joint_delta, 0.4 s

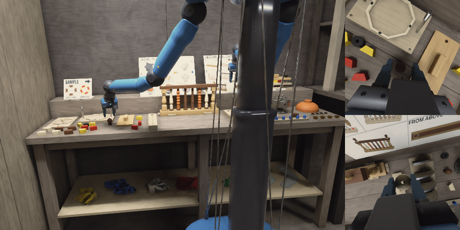R joints -6 21 104 -3 -107 7, 593 -168 242, 31 -1 -95, -3 -100 0, 38. L joints 58 30 55 20 -62 -44, 467 698 74, 47 17 -87, 34 -94 0, 48. Torso joints 823. Base. Camera -1044 427 478, 96 -9 -27, -10 -99 -3

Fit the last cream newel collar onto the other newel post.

R397574413474510580490 L500500501500500500500 B500500500
